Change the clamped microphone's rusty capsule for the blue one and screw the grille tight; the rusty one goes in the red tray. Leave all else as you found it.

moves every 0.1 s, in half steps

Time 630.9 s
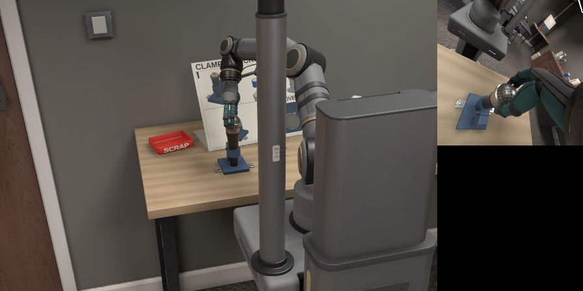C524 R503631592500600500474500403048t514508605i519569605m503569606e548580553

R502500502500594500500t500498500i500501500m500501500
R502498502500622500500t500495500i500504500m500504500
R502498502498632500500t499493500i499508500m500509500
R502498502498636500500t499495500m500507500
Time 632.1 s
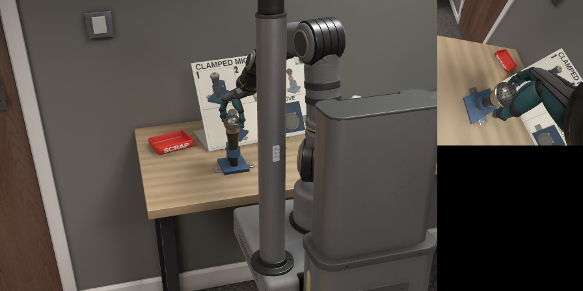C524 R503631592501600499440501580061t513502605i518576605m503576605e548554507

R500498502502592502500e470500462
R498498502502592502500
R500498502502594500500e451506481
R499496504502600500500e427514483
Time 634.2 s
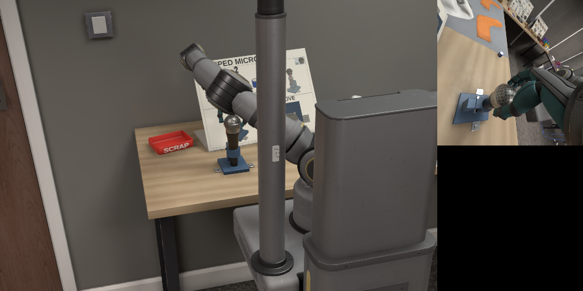C524 R503631592500600500593500462053t513506605i518572605m503571605e501586525

R502500500498498500500t500504500i500498500m500499500
R502500500498490500500t500513499i500493500m500496500
R502500500500474500500t501526495i499485498m500493499
R502498500500438502500t502533491i499479496m500489498e504464445
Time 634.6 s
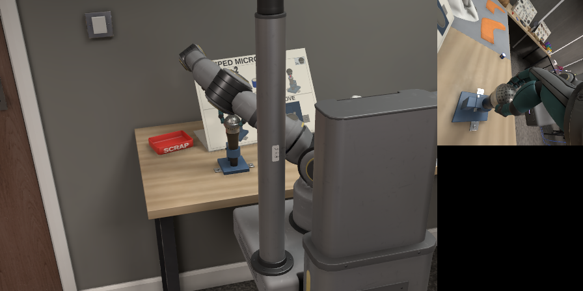C524 R503631592500600500596500471045t514511605i518568606m503568605e501585524

R504498499500402502500
R504498499500378500500t502534490i500477495m501487497
R504498499502368500500t501533490i500478495e551418399
R504498499502366500500t500530492i499480496m501489498
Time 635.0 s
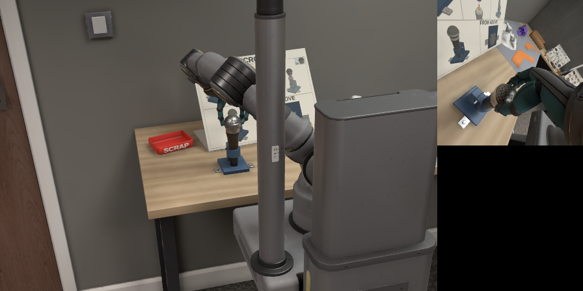C524 R502631592499600500591501540044t514511605i519567605m503567605e505574508

R504498501500366500500t500526494i499484497m500491498e605410435
R504496501500366498500t499522496i499487498m500493499
R504496501500368498500t498519497i499489498m500494499
R504496501502376500500t498517497i499491498m501495499
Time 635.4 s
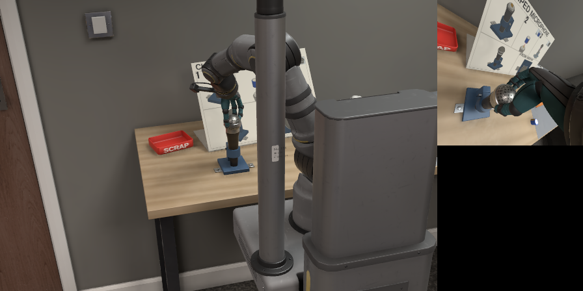C524 R502631592501600500535500594045t515510605i518567605m503567605e525560500

R504500499500386502500t498516498i499492499e632460518
R504502499500396500500t497518497i499490499
R504502501498402500500t498523495i499486498m500493498
R504500501500406500500t498527494i499483497m500490498
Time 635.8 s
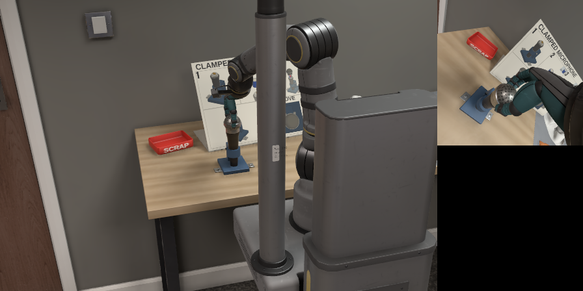C524 R502631592500600499473501596044t514511604i518568605m503568605e543554502

R507500503500408500500t499528493i499481496m500489497
R507500503500406500500t499528493
R505500503500402502500t499527494m501489498
R505500503500392502500t498526494i499482497m501490498
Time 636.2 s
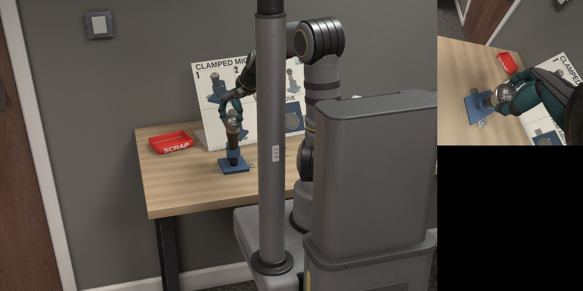C524 R502631592501600500425501566044t514511605i518568605m503568605e548554508

R505500503500380502500t498525494i499483497
R505500505500372502500t498523495i500485497m501491498
R505500505500368502500t499522496i500485498
R503500506500366502500i499486498
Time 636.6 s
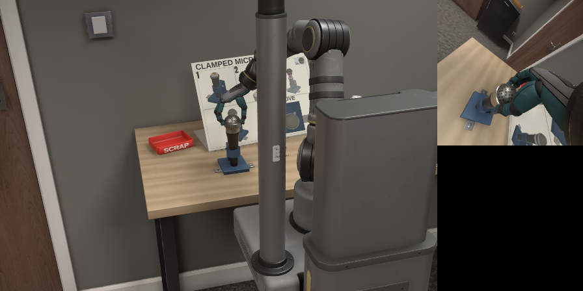C524 R502631592500600501400500496044t513511605i519567605m504568605e555558524

R503500504500366500500t499522496m500492499
R503500504500366500500t499522496i499487498
R503500504500368500500
R503500504500368500500t499523495i499486498m500491498
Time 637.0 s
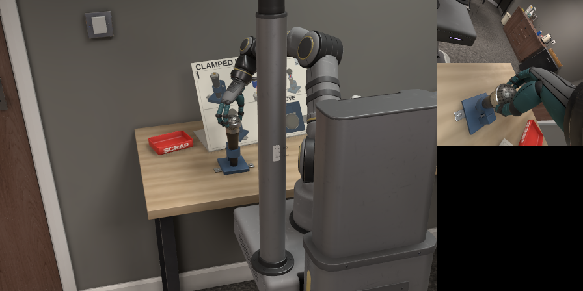C524 R503631592499600501434500425045t513511605i519567605m504568605e555570544

R501500504500370498500
R501500504500404498500t500524495i499485498
R501500504500448498500
R500500502500482500500
